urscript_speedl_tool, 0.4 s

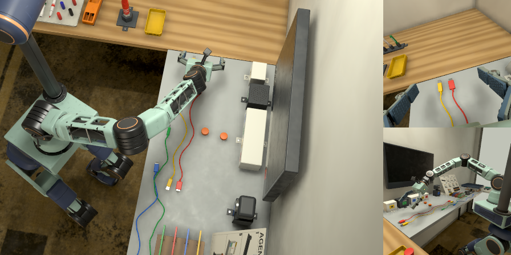R 90 1606 947, 14 65 75, 98 0 -19, 137. Base. Camera 1721, 3 93 37, 100 -3 0

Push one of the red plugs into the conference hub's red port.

speedl(in_tool([-0.082, 0.002, 0.066, 0.01, -0.02, -0.01]), a=5)
rq_move(114)
set_base([0.000, 0.000, 0.000])
